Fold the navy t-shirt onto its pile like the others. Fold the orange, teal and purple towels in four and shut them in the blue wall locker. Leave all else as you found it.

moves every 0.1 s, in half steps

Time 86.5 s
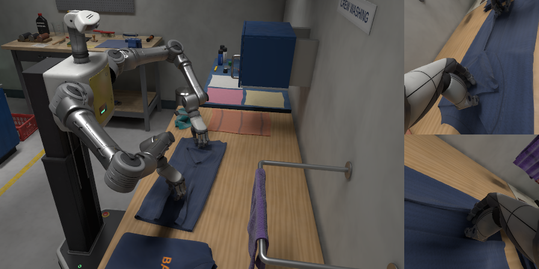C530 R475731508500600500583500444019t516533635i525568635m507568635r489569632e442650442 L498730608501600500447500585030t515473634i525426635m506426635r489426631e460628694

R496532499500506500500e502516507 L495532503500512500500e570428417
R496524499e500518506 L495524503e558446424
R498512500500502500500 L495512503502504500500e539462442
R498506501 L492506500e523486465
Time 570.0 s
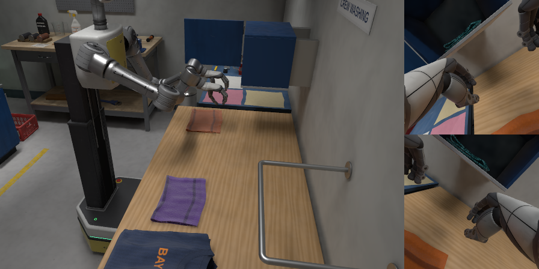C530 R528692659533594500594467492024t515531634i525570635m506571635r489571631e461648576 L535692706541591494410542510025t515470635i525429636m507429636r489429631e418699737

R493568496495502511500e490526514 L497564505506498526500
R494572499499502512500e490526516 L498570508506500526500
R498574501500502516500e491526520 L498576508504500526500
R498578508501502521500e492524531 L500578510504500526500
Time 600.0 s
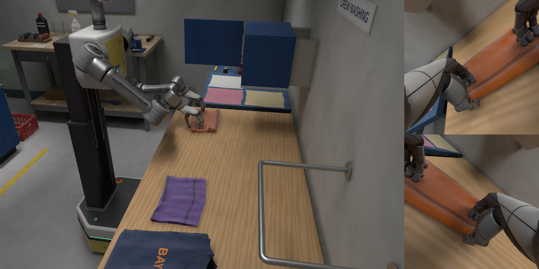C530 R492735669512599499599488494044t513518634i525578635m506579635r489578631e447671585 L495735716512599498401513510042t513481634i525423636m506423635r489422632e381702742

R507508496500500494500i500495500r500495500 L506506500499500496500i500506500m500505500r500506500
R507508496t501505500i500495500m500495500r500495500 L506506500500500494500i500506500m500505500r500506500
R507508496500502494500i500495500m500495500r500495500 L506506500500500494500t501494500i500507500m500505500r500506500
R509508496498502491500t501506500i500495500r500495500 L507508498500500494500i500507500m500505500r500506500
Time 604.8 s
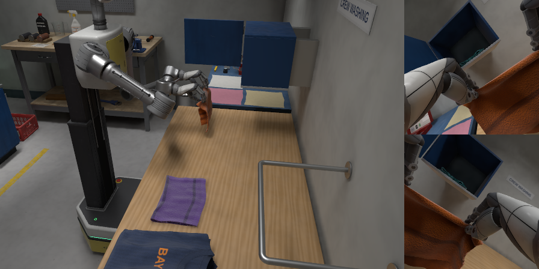C530 R504683651570571495571430495002t516537634i525555636m501556637r489551631e456654568 L508683699570571493430571507000t516462634i525448635m506446636r489449631e383705732

Rt504534485 Lt504465484
Rt504534485 Lt504465484
Rt504534485 Lt504465484
Rt504534485 Lt504465484
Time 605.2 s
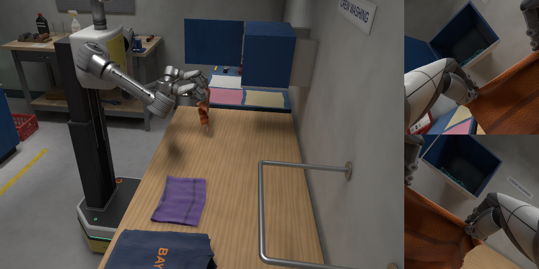C530 R504683651570571495571430495002t516537634i525555636m501556637r489551631e456653568 L508683699570571493430571507000t516462634i525448635m506446636r489449631e383705732

Rt504534485i494477489 Lt504465484
Rt504534485 Lt504465484
Rt504534485 Lt504465484
Rt504534485 Lt504465484
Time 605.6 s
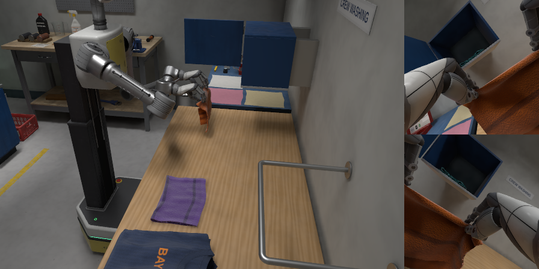C530 R504683651570571495571430495002t516537634i526555636m501556638r489551631e456654568 L508683699570571493430571507000t516462634i525448635m506446636r489449631e383705732

Rt504534485 Lt504465484
Rt504534485 Lt504465484
Rt504534485 Lt504465484
Rt504534485 Lt504465484
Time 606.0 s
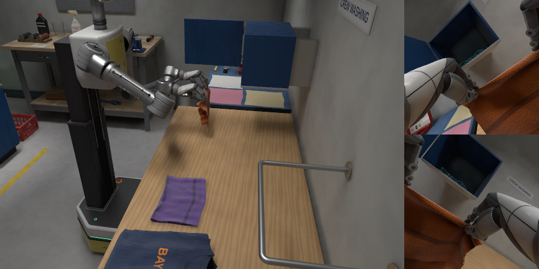C530 R504683651570571495571430495002t516537634i526555636m501556638r489551631e456654568 L508683699570571493430571507000t516462634i525448635m506446636r489449631e383705732

Rt504534485 Lt504465484
Rt504534485 Lt504465484
Rt504534485 Lt504465484
Rt504534485 Lt504465484
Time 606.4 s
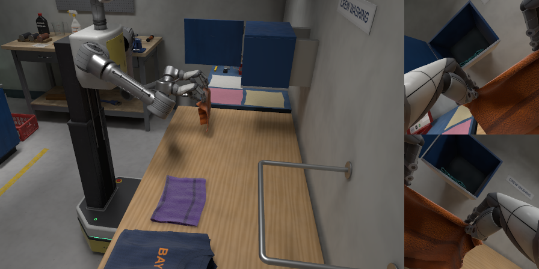C530 R504683651570571495571430495002t516537634i526555636m501556638r489551631e456654568 L508683699570571493430571507000t516462634i525448635m506446636r489449631e383705732

Rt504534485 Lt504465484
Rt504534485 Lt504465484
Rt504534485 Lt504465484
Rt504534485 Lt504465484
Rt504534485 Lt504465484
Rt504534485 Lt504465484
Rt504534485 Lt504465484
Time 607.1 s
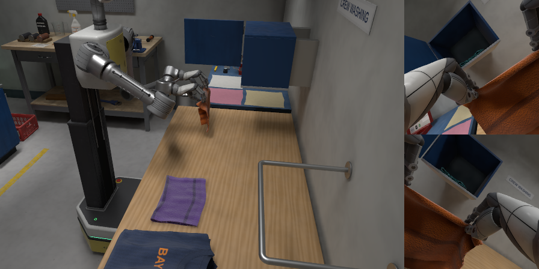C530 R504683651570571495571430495002t516537634i526555636m501556638r489551631e456654568 L508683699570571493430571507000t516462634i525448635m506446636r489449631e383705732

Rt504534485 Lt504465484
Rt504534485 Lt504465484
Rt504534485 Lt504465484
Rt504534485 Lt504465484
Rt504534485 Lt504465484
Rt504534485 Lt504465484
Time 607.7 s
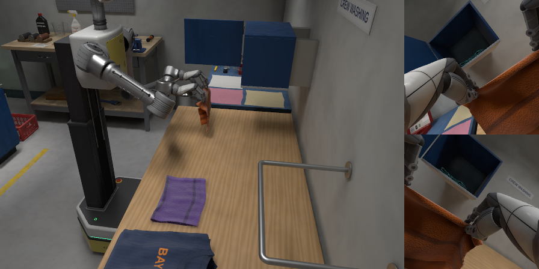C530 R504683651570571495571430495002t516537634i526555636m501556638r489551631e456654568 L508683699570571493430571507000t516462634i525448635m506446636r489449631e383705732

Rt504534485 Lt504465484
Rt504534485 Lt504465484
Rt504534485 Lt504465484
Rt504534485 Lt504465484
Rt504534485 Lt504465484
Rt504534485 Lt504465484
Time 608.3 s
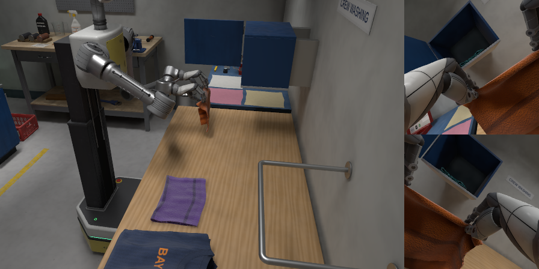C530 R504683651570571495571430495002t516537634i526555636m501556638r489551631e456654568 L508683699570571493430571507000t516462634i525448635m506446636r489449631e383705732

Rt504534485 Lt504465484
Rt504534485 Lt504465484
Rt504534485 Lt504465484
Rt504534485 Lt504465484
Rt504534485 Lt504465484
Rt504534485 Lt504465484
Rt504534485 Lt504465484
R497500497t504534485 L497500497t504465484
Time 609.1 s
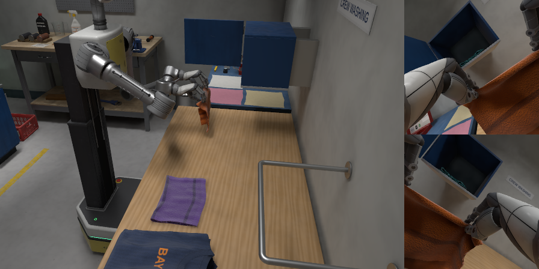C530 R504683651570571495571430495002t516537634i526555636m501556638r489551631e456654568 L508683699570571493430571507000t516462634i525448635m506446636r489449631e383705732

R495504497500500498500t504534485 L495504497t504465484
R493510494501500496500t504534485 L493510494499500498500t504465484
R492516492499500496500t504534485 L492516492499500496500t504465484e483500494
R492522492499500496500t504534485 L492522492500500494500t504465484e480498497
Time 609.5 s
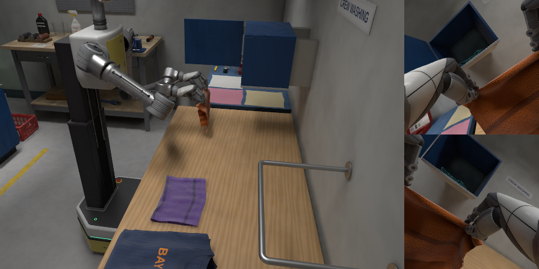C530 R503686650572570495570428495002t516537634i526555636m501556638r489551631e455655568 L507685698571570493431572507000t516462634i525448635m506446636r489449631e380705730

R492524492500500494500t504534485 L492524492500500494500t504465484e478500490
R496524491500500494500t504534485 L496524491500500494500t504465484e483500485
R501522488500500494500t504534485 L502522490500500494500t504465484e489502485
R511520488500502494500t504534485 L511520490t504465484e502502490
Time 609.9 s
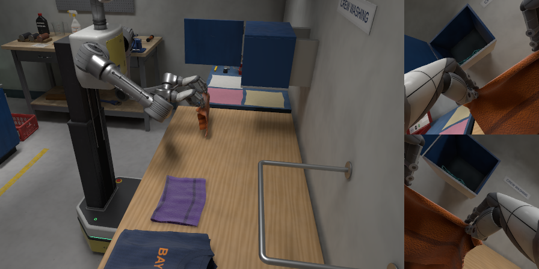C530 R503691648575567495566425496002t516537634i526556636m501556638r489551631e453657567 L507691696574566493434575507000t516462634i525448635m506446636r489449631e376705728

R519518490t504534485 L519520490499502496500t504465484e514502495
R524516494501500496500t504534485 L525516492500502494500t504465484e521502499
R526512494500500494500t504534485 L526512494500500494500t504465484e524504494
R528508495500500494500t504533485 L526508496499500496500t504465484e524506485
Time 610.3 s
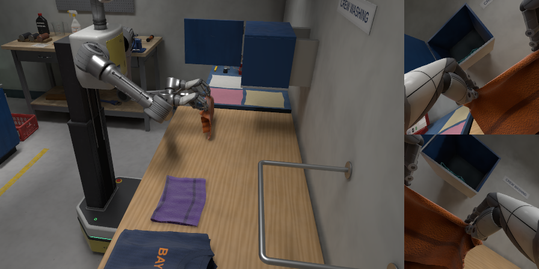C530 R508695647577564494564423496002t516538634i526556636m501556638r489551631e453658567 L513694694577564492437577507000t516462634i525448635m506446636r489449631e379706726

R528506497t504533485 L528506497499500496500t504465484e522506477
R517504498501500496500t504533485 L517506498499500496500t504465484
R500506498500500494500t504533485 L502504499500500494500t504465484
R485506500500500494500t504533485 L485506500t504465484
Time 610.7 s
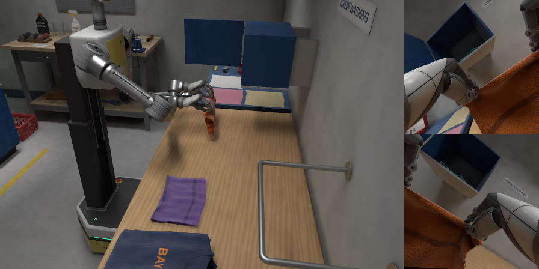C530 R513696647579561494561421496002t516538634i526556636m501556638r489551631e453658568 L517696694579561491439579506000t516462634i525448635m506446636r489449631e381707721

R477506500501500494500t504533485 L475506502499500496500t504465484
R477504502501500496500t504533485 L477504502499500496500t504465484
R481502501t504533485e499502504 L483502502t504465484
R490502500t504533485 L489502501500500498500t504465484
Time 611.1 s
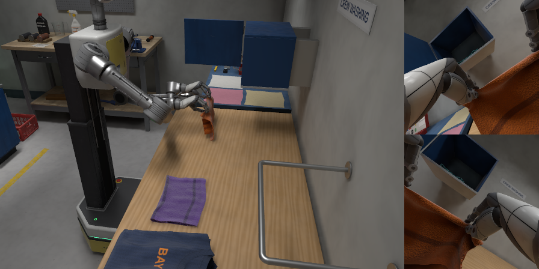C530 R508697647580559495559419496002t516538634i526556636m501556638r489551631e452660568 L513697694580559491441581506000t516462634i525448635m506446636r489449631e375706716

R496500499t504533485 Lt504465484
Rt504533485 Lt504465484
Rt504533485 Lt504465484
Rt504533485 Lt504465484
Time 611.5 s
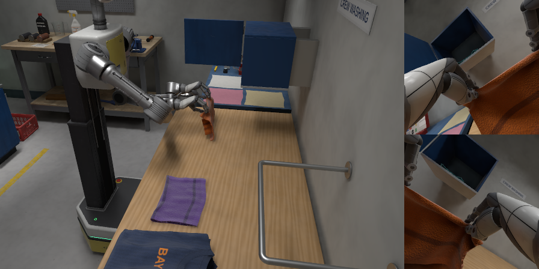C530 R508698647580559495559420496002t516538634i526556636m501556638r489551631e452660568 L512697694581559491442581506000t516462634i525448635m506446636r489449631e374706715

Rt504533485 Lt504465484
Rt504533485 Lt504465484
R498498500500500498500t504533485 Lt504465484
Rt504533485 L498498501t504465484
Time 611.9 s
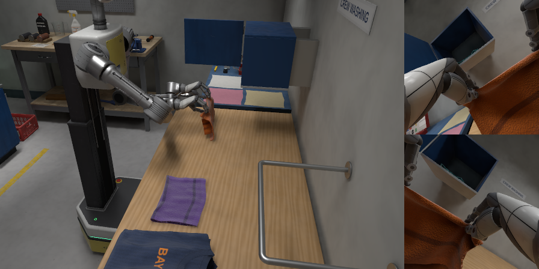C530 R508698647580559495559419496002t516538634i526556636m501556638r489551631e452660568 L512697694581559491442581506000t516462634i525448635m506446636r489449631e374706715

Rt504533485 Lt504465484
Rt504533485 Lt504465484
Rt504533485 Lt504465484
Rt504533485 Lt504465484
Rt504533485 Lt504465484
Rt504533485 Lt504465484
Rt504533485 Lt504465484
Rt504533485 Lt504465484
Rt504533485 Lt504465484
Rt504533485 Lt504465484
Rt504533485 Lt504465484
Rt504533485 Lt504465484
R498500500t504533485 L498500500t504465484
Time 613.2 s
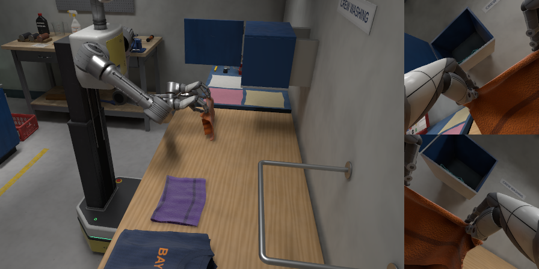C530 R508698647581559495559419496002t516538634i526556636m501556638r489551631e452660568 L512697695581559491442581506000t516462634i525448635m506446636r489449631e374706716

R498504500t504533485 L498504500t504465484
R500512500500500502500t504533485 L500510498501500502500t504465484
R502518499499500504500t504533485 L502518499501500504500t504465484
R509520498500500506500t504533485 L511520499500500506500t504465484
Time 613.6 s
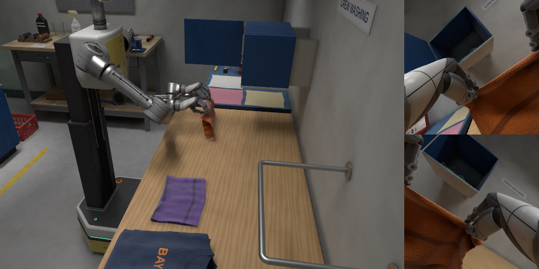C530 R509700647580560495560420496002t516538634i526556636m501556638r489551631e451661569 L513700695579560491440580507000t516462634i525448635m506446636r489449631e375706715

R517518498500500506500t504533485 L519518499500500506500t504465484
R528518497500500506500t504533485 L528518497500500506500t504465484
R532518496500500506500t504533485e508492502 L532518496500500508500t504465484
R530518495502500509500t504533485e509490504 L532518496502500509500t504465484
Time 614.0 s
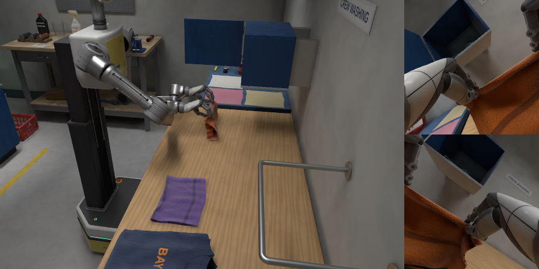C530 R514705646577564495564423496002t516538634i526556636m501556638r489551631e452661569 L519705694576564492436577507000t516462634i525448635m506446636r489449631e381707718

R528518497502500509500t504533485 L528518497502500509500t504465484
R526518496500500508500t504533485 L525518498502500509500t504465484
R526518496500500506500t504533485 L526518496500500508500t504465484
R526518496500500506500t504534485 L526520496500500508500t504465484
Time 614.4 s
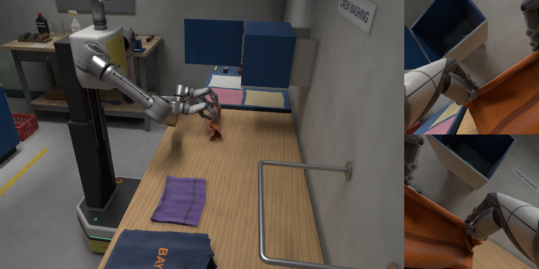C530 R521710646572569495569427495002t516537634i526555636m501556638r489551631e452660570 L525710693572569492431572507000t516462634i525448635m506446636r489449631e389707722

R526520496500500508500t504534485 L526520496502500509500t504465484
R526520496502500509500t504534485 L526520496502500507500t504465484
R526520496502500509500t504534485e506492508 L526520496500500508500t504465484
R526518496500500508500t504534485 L526518496500500508500t504465484
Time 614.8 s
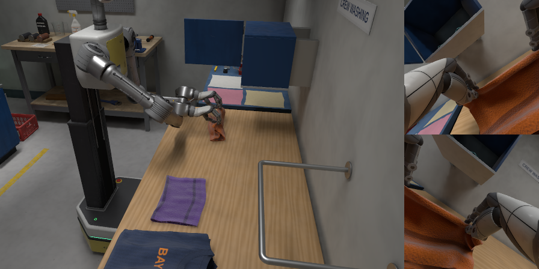C530 R527715645568573496573432495002t516537634i526555636m501556638r489551631e453660571 L531715693568573492427568508000t516462634i525448635m506446636r489449631e396707723

R526518496500500510500t504534485 L526518496501500511500t504465484e545492526
R526520496501500511500t504534485 L526520496501500511500t504465484e549490533
R526520496501500511500t504534485 L525520498501500511500t504465484e548490524
R526520496501500513500t504534485 L525520498501500513500t504465484
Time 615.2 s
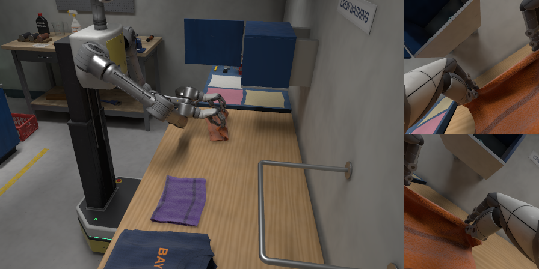C530 R533720644562578496578438494002t516537634i526555636m501556638r489551631e454659573 L537720692562578493422562508000t516462634i525448635m506446635r489449631e405705728

R526518496501500513500t504534485 L526518496501500513500t504465484
R526518496501500511500t504534485 L526518496501500513500t504465484
R526520496501500513500t504534485 L526518496503500513500t504465484
R526520496500500515500t504534485 L528518495503500513500t504465484
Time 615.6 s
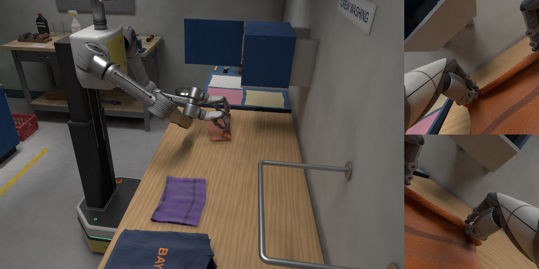C530 R538725644554584496584446494002t516537634i525555636m501556637r489551631e455659575 L543725692554584494417554509000t516462634i525448635m506446635r489449631e414703730

R526518496502500515500t504534485r500501500e510490517 L528520497502500515500t504465484
R524516496503500513500t504534485 L524518496502500515500t504465484
R522514495501500513500t504534485 L521514497501500513500t504465484
R516512496500500510500t504534485 L516510496500500510500t504465484
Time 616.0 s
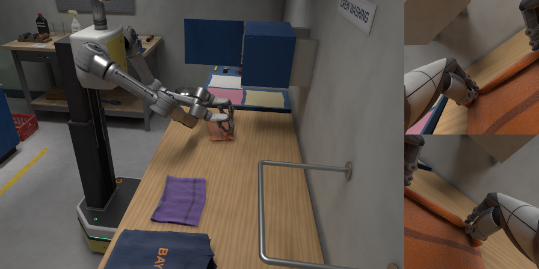C530 R544730643545589497589455494002t516537634i525555636m501555637r488550631e456657579 L548729691545589495411545509000t516462634i525448635m506447635r489449631e423700731

R509506498500500506500t504534485 L509506498500500506500t504465484
R502502499t504534485 L504502499t504465484
Rt504534485 Lt504465484
R499498498t504534485 Lt504465484
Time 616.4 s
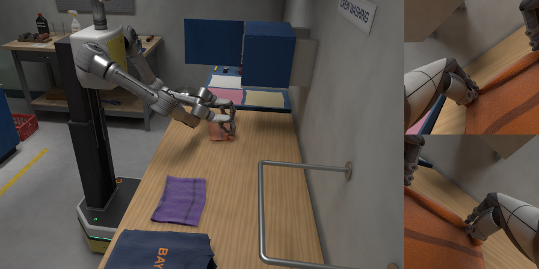C530 R545731643543590497590457494002t516537634i525555636m501555637r488550631e457657580 L550731691543590495410543509000t516462634i525448635m506447635r489449631e425699731

R499498498500500502500t504534485 Lt504465484
Rt504534485 Lt504465484
Rt504534485 Lt504465484
Rt504534485 Lt504466485
R500498498t503528489i496484492m504491494r500506501 L500496498t503471488i496513494m500506497r500495501
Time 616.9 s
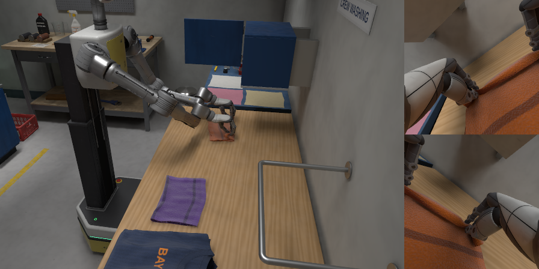C530 R545731643542591497591458494002t516537634i525555636m501555637r488550631e457657580 L550731691543590495410543509000t516462634i525448635m506447635r489449631e425699731

R504496499t499506498i499504500m505507499r500519503 L504496499t500493497i500492501m501488501r499481502
R509494498t496482501i501526501m504526499r499536503 L509496498t497517500i500471502m501471502r500469502
R511494497t496474500i502528500m502529498r500532499 L511494499t496527500i499467500m500467501r500472500
R511494497t496472499i501524498m501524498 L511492497t495528500i499476499m499478499r500484498
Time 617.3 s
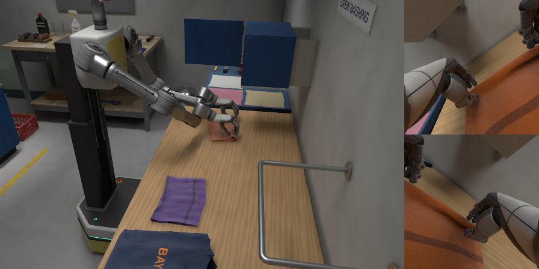C530 R547731643542591497591458494037t514524635i525576637m506578636r488582634e457657581 L552730691542590495410543509036t514474634i526424637m507421637r489421633e427698730

R511492499t498488499i500513498 L511492497t498513499i499487498m499490498r500490498
R511492499m500503500 L511494497m500497499
R511494499i500502500 L511494499
R511494497t500501500 L513492497
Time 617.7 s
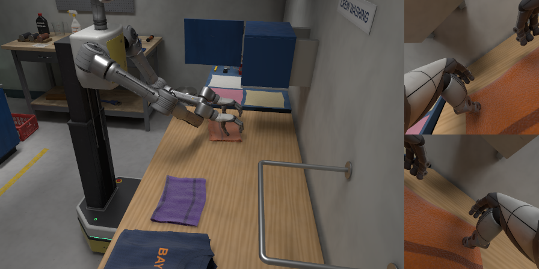C530 R550730643542591497591458494061t512512634i525589635m507589635r488589631e457656582 L554730690542590495410543509060t512488633i525411635m506412635r489411631e430697730

R511492497t500501500 L513490497
R511490499e505492512 L511490497
R511488499e507490512 L511488499
R511486499t500501500 L511486499
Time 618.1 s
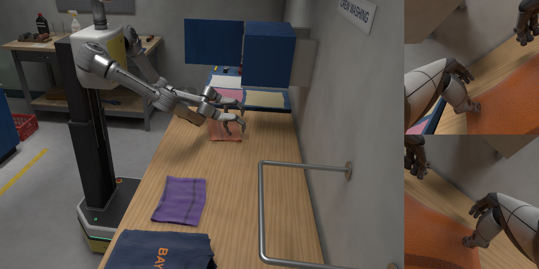C530 R553728643542591497591458494060t512512634i525589635m507588635r488589631e459654583 L558728690542590495410543509060t512488633i525411635m506412635r489411631e433696729

R511484497 L511484497
R513482497 L511482497
R513480497 L511480497
R511478499 L511478497
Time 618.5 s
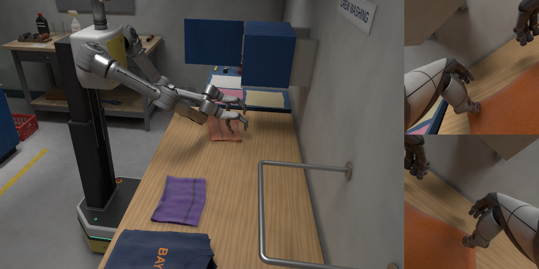C530 R557725642542591497591458494059t512513634i525589635m507588635r488589631e460653584 L561725690542590495410543509060t512488633i525411635m506412635r489411631e436694729

R511476497 L511474497
R511474497 L511474497
R511472497 L513472497
R509470498 L511470499
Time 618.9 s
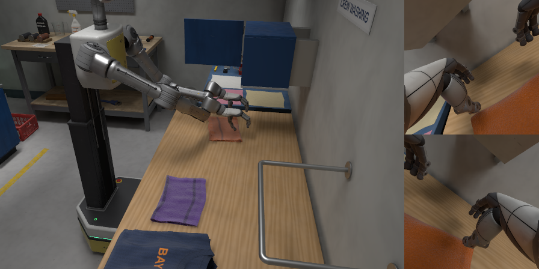C530 R560720642542591497591458494059t512513634i525589635m507588635r488589631e461650583 L564720689543590495410543509060t512488633i525411635m506412635r489411631e439692729

R507470498e508480500 L506468500e522484510
R503476497 L502476499e518486509
Le512492501
hold
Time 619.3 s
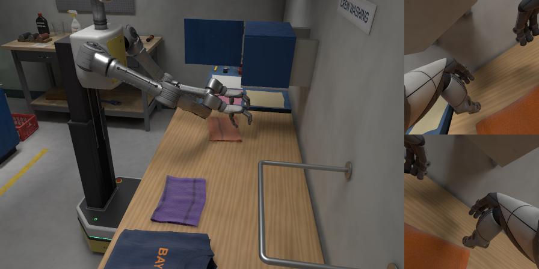C530 R561716642542591497591458494059t512513634i525589635m507588635r488589631e462647583 L565716689543590495410543509060t512488633i525411635m506412635r489411631e441690731

hold
R494496490t500498500i500502500m500502500r500502500 L495496495501500502500t500501500i500499500m500498500r500498500
R489494479501500502500t499495500i500505500m500506500r500506500 L489496487501500504500t499505500i500495500m500494500r500495500
R481492460500498506500t499492500i500509500m500509500r500509500 L480496472500498508500t499508500i500492500m500491500r500492500
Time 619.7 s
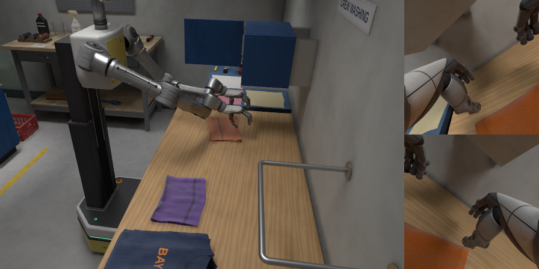C530 R560715640541591497591459493063t512511634i525591635m507591635r488591631e462646580 L564715688541591496409541510063t512489633i525409635m506409635r489409631e442690731

R473490444501498511500t499492500i500508500m500508500r500508500e499476440 L473496460501496513500t498510500i500490500m500490500r500490500
R464490429501498513500e496468427 L467494450502496515500t498511500i500489500m500490500r500489500
R460490422500498515500e489466421 L462496445502496517500t498509500i500491500m500491500r500491500
R456490421500500516500e483468421 L463496443501496519500
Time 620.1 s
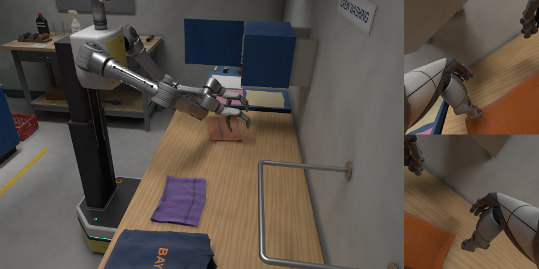C530 R553714626533594498594467495078t511504634i525599635m507598635r488599631e461640564 L557715679531595497405531507090t510502633i525396635m507396635r488396631e442691725

R453490422502500517500e482466425 L463496441501496519500
R453494424502498517500e479466429 L465498442502496517500
R451496426500498515500e477468434 L465504442502496517500
R448498427500500515500e474470438 L465510442500498516500e516490469
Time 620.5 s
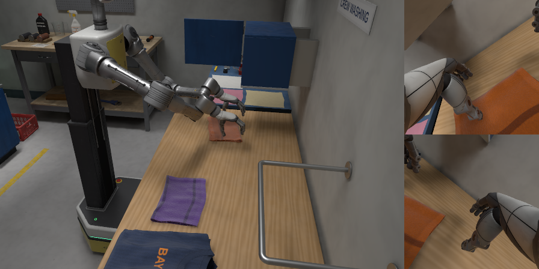C530 R543713610523597499597477495079t511503634i525599635m507599635r488599631e456633548 L550716666519598499402519504094t510504633i525394635m507394635r488394631e444691716

R446500429500500515500e471470441 L464518439500498515500e520486478
R443500432500500515500e469472443 L465528442500496515500e523484483
R442502434500500515500e466474446 L465534442500496515500e526482486
R445502441499500512500e469476453 L470534447501496513500e526482486
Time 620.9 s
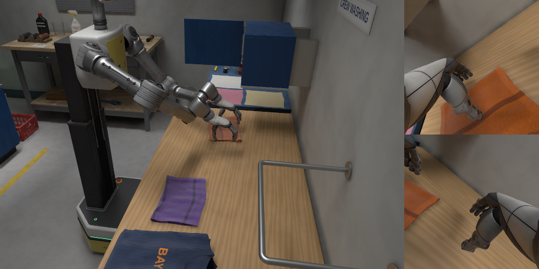C530 R531714595513599500599487495079t511503634i525599635m507599635r488599631e448627534 L542722653508600500400508502094t510504633i525394635m507394635r488394631e448688713

R451502450500500510500e472478462 L474532454499498512500e523484483
R463502466500500508500 L481524468498498510500e517486488
R478500480500500506500 L488512481e514488493
R489500493 L493506494500500502500
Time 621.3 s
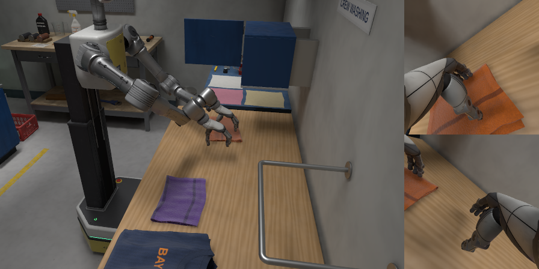C530 R523714587507600500600493495079t511503634i525599635m507599635r488599631e443623528 L538728645502600500400502500094t510504633i525394635m507394635r488394631e451686711

hold
hold
hold
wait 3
R499496504 L499498504
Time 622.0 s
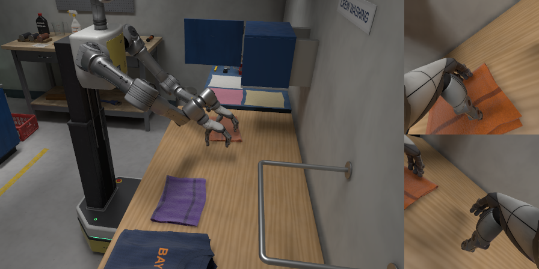C530 R522714587507600500600493495079t511503634i525599635m507599635r488599631e443623528 L537728645501600500400501500094t510504633i525394635m507394635r488394631e451686711

hold
hold
hold
Le497504487
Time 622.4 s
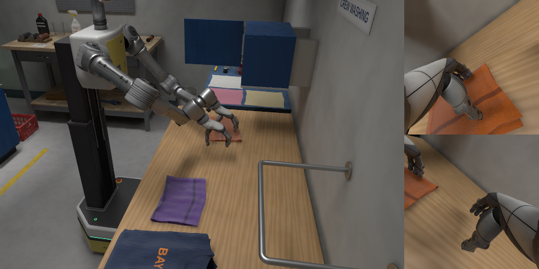C530 R523714587507600500600493495079t511503634i525599635m507599635r488599631e443623528 L538728645501600500400501500094t510504633i525394635m507394635r488394631e451686711

Le481514468
R498498501 Le470520453
L498496500e468520449
L498498501e476514457
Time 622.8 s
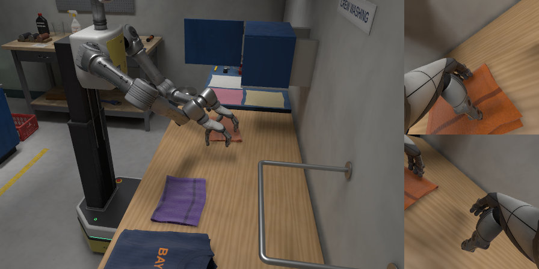C530 R522714587507600500600493495079t511503634i525599635m507599635r488599631e443623528 L538728645501600499400501500094t510504633i525394635m507394635r488394631e445690703

Le489504477
hold
hold
hold
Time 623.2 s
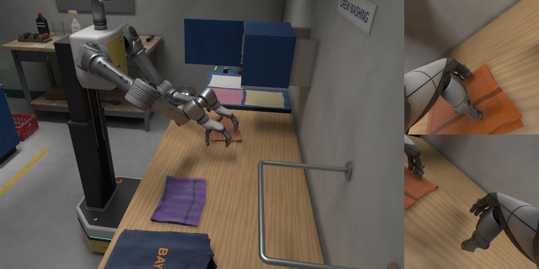C530 R523714587507600500600493495079t511503634i525599635m507599635r488599631e443623528 L538728645501600500400501500094t510504633i525394635m507394635r488394631e443691701

L498498501
R496498499 L498504500
R491498494 L500512498500498500500e510494500
R490498489 L502518499e515492506
R490498489 L502520500e514492510
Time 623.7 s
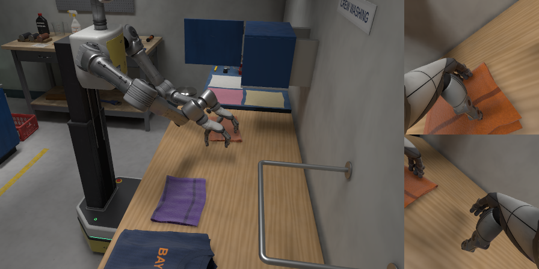C530 R521714585507600500600493495079t511503634i525599635m507599635r488599631e442623527 L538730645501600500400501499094t510504633i525394635m507394635r488394631e444690701

R490498489 L500518502e512492509
R488498489 L500516502e510494509
R488498489 L500512502e512494509
R488498489 L498508501e512492509
